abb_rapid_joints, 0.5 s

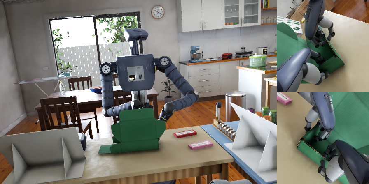R joints 9 6 -51 109 -15 -81 42, 418 27 41, 3 1 -100, 99 16 3, 0, tips 18 37 105, 19 52 106, 7 45 63, -10 42 56, -22 42 51. L joints 30 35 -46 95 71 -67 -53, 472 114 42, 5 2 -100, -6 100 2, 17, tips 16 -32 124, 23 -63 125, 7 -64 124, -10 -43 56, -22 -42 51. Torso joints 751. Base. Camera 1851 112 659, -98 -6 -21, -4 99 -9
T_ROB_R: MoveAbsJ [8.9,6.2,-50.6,109.1,-14.7,-81.0,42.2], vmax, fine, tool0;
T_ROB_R: g_MoveTo 0.0;
T_ROB_R: Set_thumb [18.2,37.1,105.2];
T_ROB_R: Set_index [19.5,51.6,106.4];
T_ROB_R: Set_middle [6.8,45.0,63.2];
T_ROB_R: Set_ring [-9.8,42.4,56.1];
T_ROB_R: Set_little [-22.0,41.8,50.9];
T_ROB_L: MoveAbsJ [30.1,34.7,-45.8,94.6,70.7,-67.4,-52.7], vmax, fine, tool0;
T_ROB_L: g_MoveTo 17.1;
T_ROB_L: Set_thumb [16.1,-31.5,123.9];
T_ROB_L: Set_index [23.0,-63.4,124.8];
T_ROB_L: Set_middle [6.8,-63.7,124.3];
T_ROB_L: Set_ring [-9.8,-43.5,55.7];
T_ROB_L: Set_little [-21.9,-41.9,51.4];
Set_torso [751.0];
Set_base [0.0,0.0,0.0];

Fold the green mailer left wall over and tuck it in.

T_ROB_R: MoveAbsJ [8.8,6.5,-50.6,108.2,-14.3,-80.4,42.1], vmax, fine, tool0;
T_ROB_R: Set_thumb [19.8,53.2,96.4];
T_ROB_R: Set_index [22.2,36.7,97.1];
T_ROB_R: Set_middle [6.7,44.9,63.7];
T_ROB_R: Set_ring [-9.9,42.2,56.1];
T_ROB_R: Set_little [-21.5,41.4,51.2];
T_ROB_L: MoveAbsJ [23.9,36.3,-48.5,102.5,52.5,-56.2,-48.5], vmax, fine, tool0;
T_ROB_L: g_MoveTo 25.9;
T_ROB_L: Set_thumb [16.4,-27.6,123.5];
T_ROB_L: Set_index [23.0,-67.3,124.8];
T_ROB_L: Set_middle [6.6,-68.9,124.4];
T_ROB_L: Set_ring [-10.1,-43.5,55.5];
T_ROB_L: Set_little [-22.0,-41.9,50.7];
